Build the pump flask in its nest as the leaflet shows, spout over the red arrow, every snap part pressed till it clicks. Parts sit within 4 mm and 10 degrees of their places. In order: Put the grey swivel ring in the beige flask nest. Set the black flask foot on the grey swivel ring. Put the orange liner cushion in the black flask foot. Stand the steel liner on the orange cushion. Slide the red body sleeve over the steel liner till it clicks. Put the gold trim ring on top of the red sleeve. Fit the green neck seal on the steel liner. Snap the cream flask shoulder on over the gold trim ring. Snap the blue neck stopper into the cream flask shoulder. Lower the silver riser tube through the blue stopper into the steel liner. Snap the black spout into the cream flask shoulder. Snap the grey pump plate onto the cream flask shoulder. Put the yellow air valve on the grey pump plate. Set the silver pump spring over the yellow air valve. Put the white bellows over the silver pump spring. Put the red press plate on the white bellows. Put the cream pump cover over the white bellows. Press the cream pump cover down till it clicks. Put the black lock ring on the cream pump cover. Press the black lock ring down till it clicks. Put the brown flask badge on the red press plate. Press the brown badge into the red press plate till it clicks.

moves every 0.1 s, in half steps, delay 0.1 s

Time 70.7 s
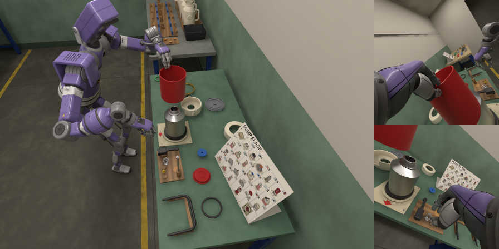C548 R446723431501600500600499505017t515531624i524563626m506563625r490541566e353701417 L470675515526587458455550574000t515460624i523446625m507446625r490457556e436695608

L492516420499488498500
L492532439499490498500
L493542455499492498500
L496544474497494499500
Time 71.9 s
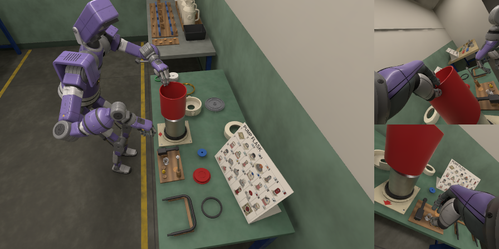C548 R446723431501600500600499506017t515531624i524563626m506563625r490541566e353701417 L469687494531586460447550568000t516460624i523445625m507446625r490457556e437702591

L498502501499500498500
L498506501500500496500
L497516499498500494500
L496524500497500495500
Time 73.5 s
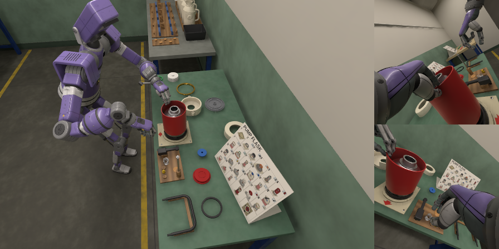C548 R446723431501600500600499506017t515531624i524563626m506563625r490541566e353701417 L468725494535584459450554567000t515460624i523446625m507446625r490457556e418723598

L500508500
hold
hold
hold
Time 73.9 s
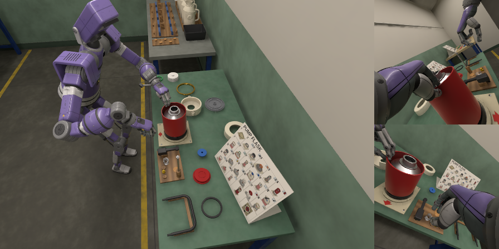C548 R446723431501600500600499506017t515531624i524563626m506563625r490541566e353701417 L468727494535584459450554567000t515460624i523446625m507446625r490457556e417724599

hold
L500500500
L501504497
L501508497
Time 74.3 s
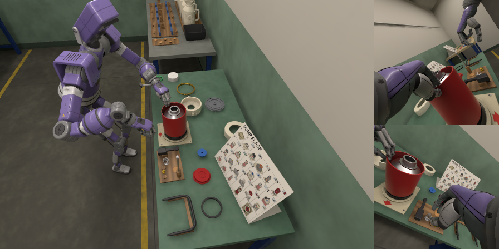C548 R446723431501600500600499506017t515531624i524563626m506563625r490541566e353701417 L468727494535584459450554567000t515460624i523446625m507446625r490457556e417724599

L501508497
L499508498499500498500
L500510500
L500510500
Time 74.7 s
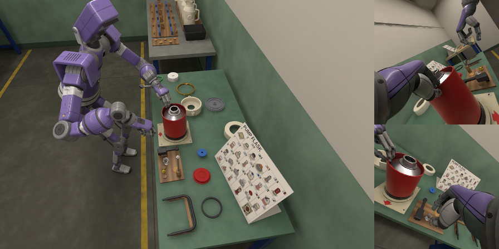C548 R446723431501600500600499506017t515531624i524563626m506563625r490541566e353701417 L468729493536584459450555567000t515460624i523446625m507446625r490457556e416724598

L500508500e499498503
L500506500
hold
L500504500
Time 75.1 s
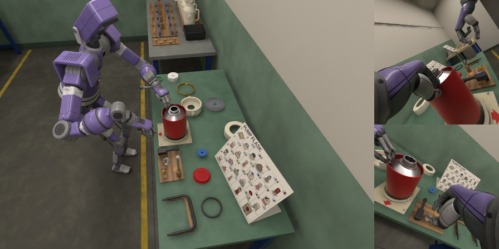C548 R446723431501600500600499506017t515531624i524563626m506563625r490541566e353700417 L468731493536584458450555567000t515460624i523446625m507446625r490457556e416724599

L500500500
hold
L502500499
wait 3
L500504500
L500506500500500500500
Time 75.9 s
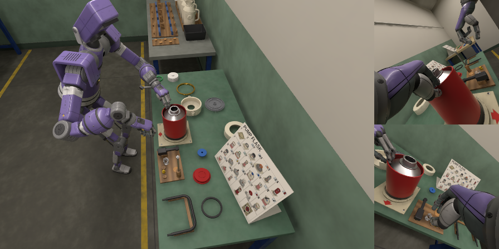C548 R446723431501600500600499506017t515531624i524563626m506563625r490541566e353701417 L468731493536584458450555567000t515460624i523446625m507446625r490457556e416724599

L500510500499500503500
L502510499
L502510499
hold
